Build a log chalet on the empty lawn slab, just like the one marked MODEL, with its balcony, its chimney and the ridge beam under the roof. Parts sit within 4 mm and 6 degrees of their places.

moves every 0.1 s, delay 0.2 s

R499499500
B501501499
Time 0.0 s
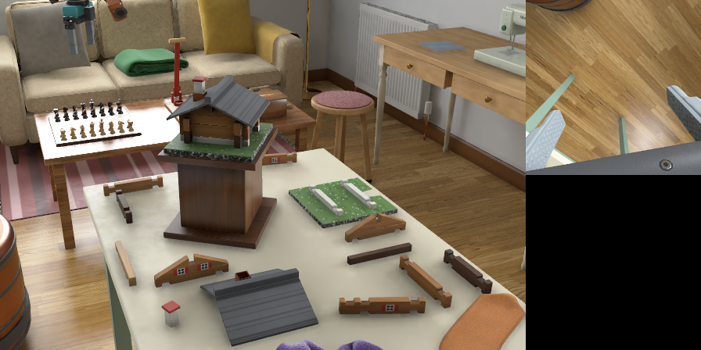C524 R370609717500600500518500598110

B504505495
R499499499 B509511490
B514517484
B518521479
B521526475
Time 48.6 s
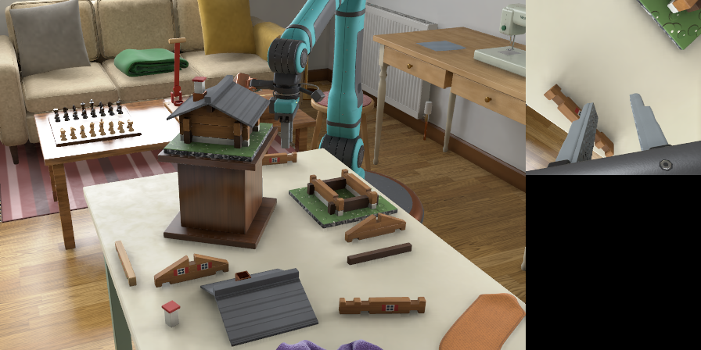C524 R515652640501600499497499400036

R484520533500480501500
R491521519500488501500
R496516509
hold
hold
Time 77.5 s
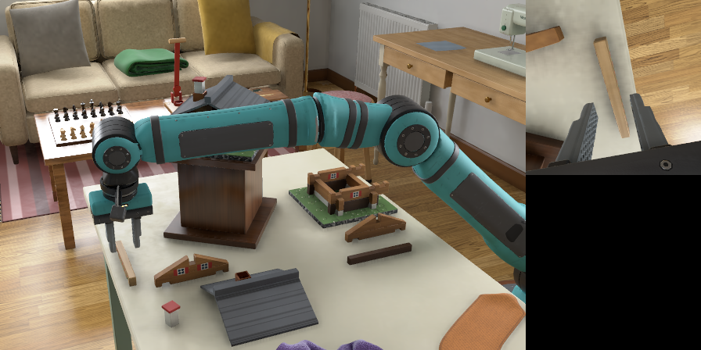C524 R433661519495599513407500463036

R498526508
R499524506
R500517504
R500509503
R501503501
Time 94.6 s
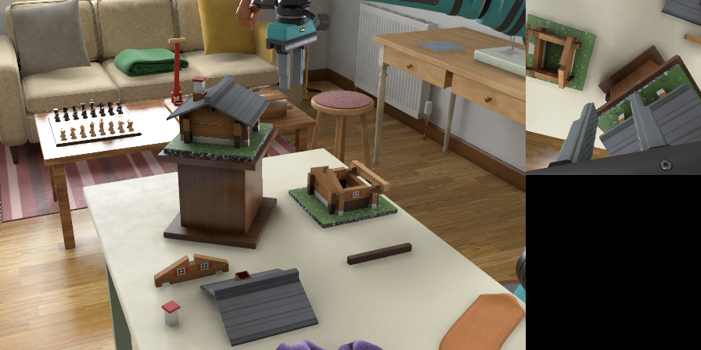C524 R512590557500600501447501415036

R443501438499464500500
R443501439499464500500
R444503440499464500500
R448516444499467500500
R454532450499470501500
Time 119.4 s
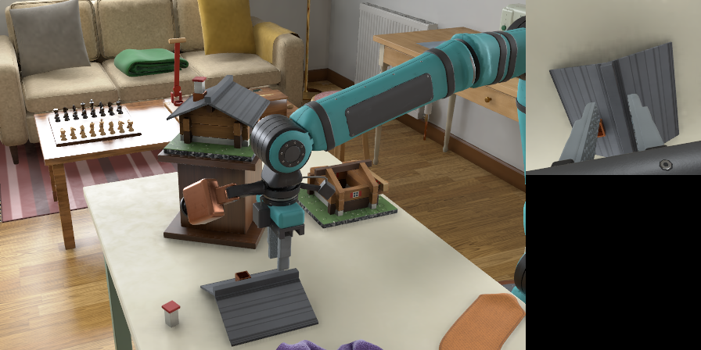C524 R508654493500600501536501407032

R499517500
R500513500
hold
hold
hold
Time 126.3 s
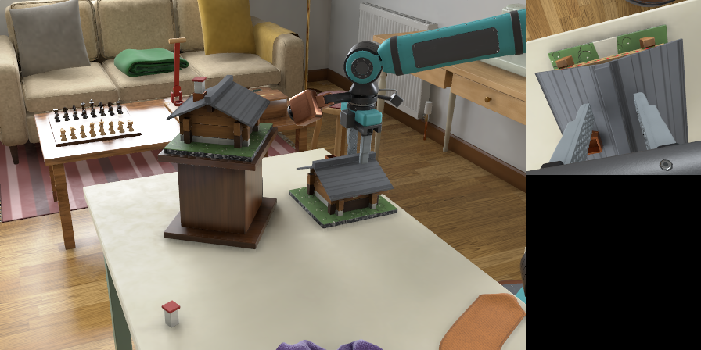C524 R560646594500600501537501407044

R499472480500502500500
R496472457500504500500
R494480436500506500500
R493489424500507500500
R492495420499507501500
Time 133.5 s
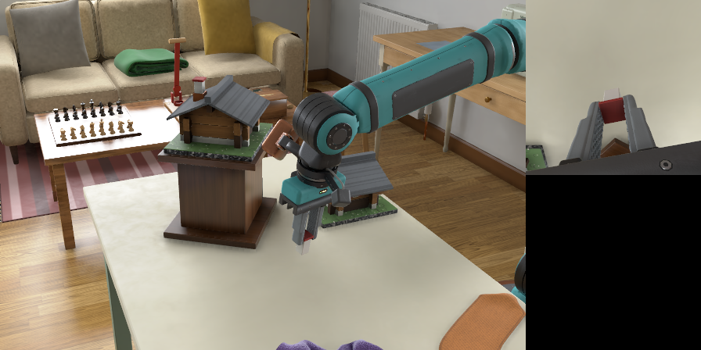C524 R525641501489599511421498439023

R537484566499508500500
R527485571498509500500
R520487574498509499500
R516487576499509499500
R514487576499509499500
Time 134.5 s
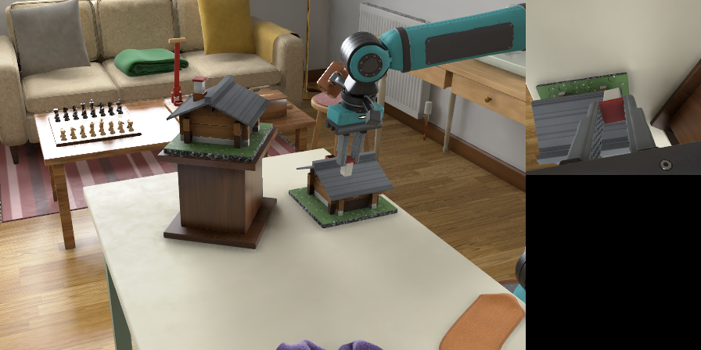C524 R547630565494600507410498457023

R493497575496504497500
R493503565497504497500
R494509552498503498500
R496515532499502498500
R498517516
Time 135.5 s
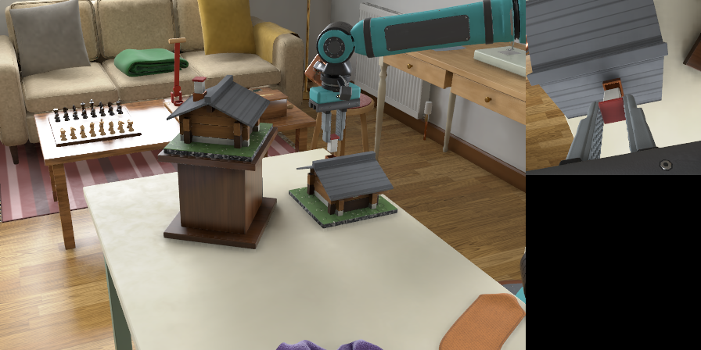C524 R545636599500600500407500463023

hold
R501499499
R501500498
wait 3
R502502500
R502506500
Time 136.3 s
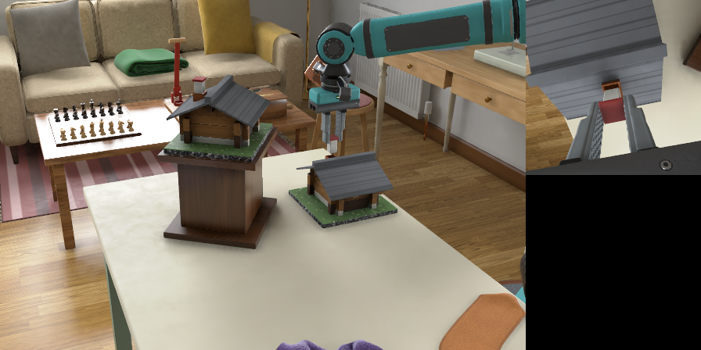C524 R544636599500600500407500463023

R502508500
R501508500
R501507500
R501507500
R501506499
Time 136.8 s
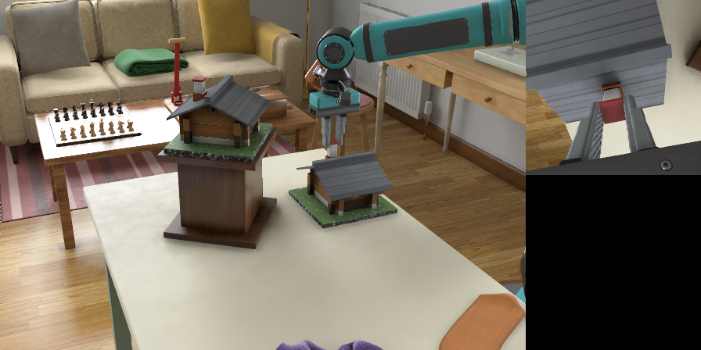C524 R545640599500600500407500463023

R501504499
R501502499
hold
hold
hold
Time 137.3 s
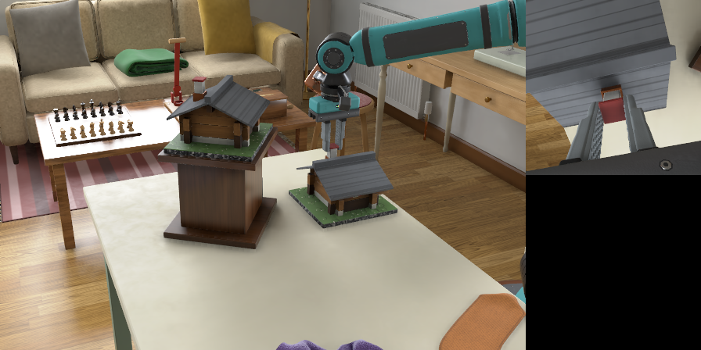C524 R545642599500600500407500463023

R501499500500500500532
hold
hold
hold
R501496499
R502484499
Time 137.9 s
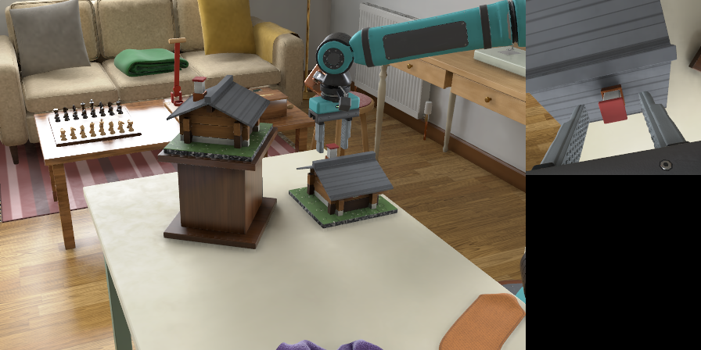C524 R545642599500600500407500463055

R503469499
R509450497
R519438494
R537440489
R552450485
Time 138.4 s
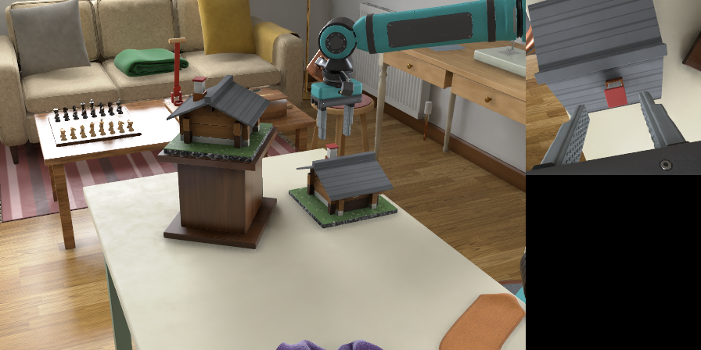C524 R548624598500600500407500463055

R559469483
R556484484
R544495487500500500500
R531498491
R517499495
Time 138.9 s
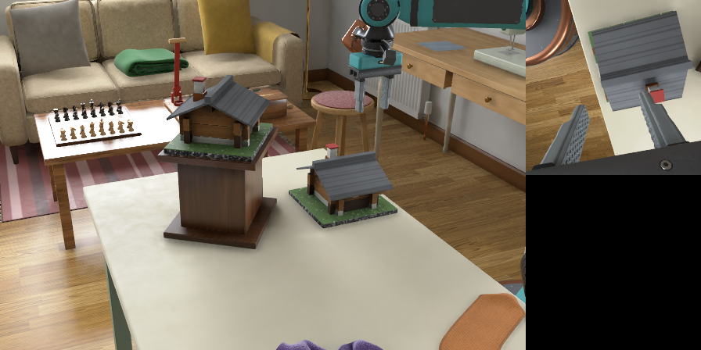C524 R569614592500600500407500463055

hold
hold
hold
hold
hold
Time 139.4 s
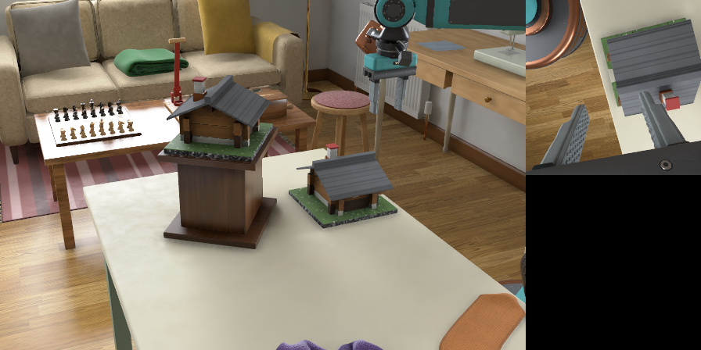C524 R573614590500600500407500463055

hold
hold
hold
hold
hold
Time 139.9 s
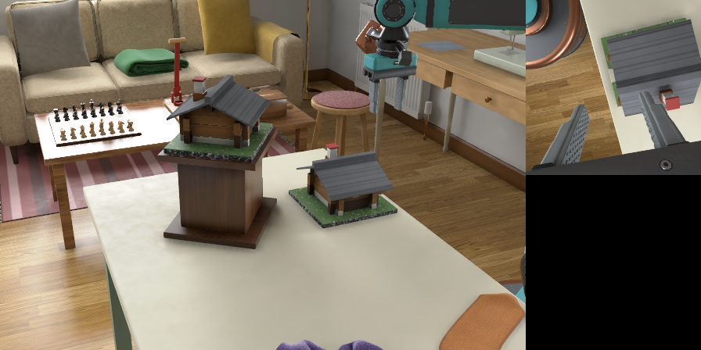C524 R573614590500600500407500463055

done
